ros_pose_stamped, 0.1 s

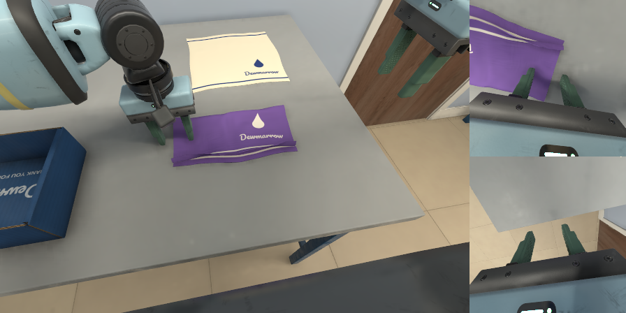R 483 -330 142, 1 0 -100, 100 0 1, 51. L 529 59 19, -1 -5 -100, 0 100 -5, 48. Base. Head -10 56. Camera 228 -12 365, 55 -10 -83, -17 -98 0
right_pose: {position: {x: 0.4834, y: -0.3301, z: 0.1420}, orientation: {x: 0.708, y: 0.706, z: 0.003, w: 0.000}}
right_gripper: {position: 0.0510}
left_pose: {position: {x: 0.5287, y: 0.0586, z: 0.0191}, orientation: {x: 0.002, y: -1.000, z: 0.025, w: 0.003}}
left_gripper: {position: 0.0482}
base: {forward: 0.0000, left: 0.0000, turn_left: 0.000}
head: {pan: -0.175, tilt: 0.979}

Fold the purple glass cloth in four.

left_pose: {position: {x: 0.5287, y: 0.0586, z: 0.0151}, orientation: {x: 0.002, y: -1.000, z: 0.025, w: 0.003}}
base: {forward: -0.0001, left: 0.0002, turn_left: 0.000}
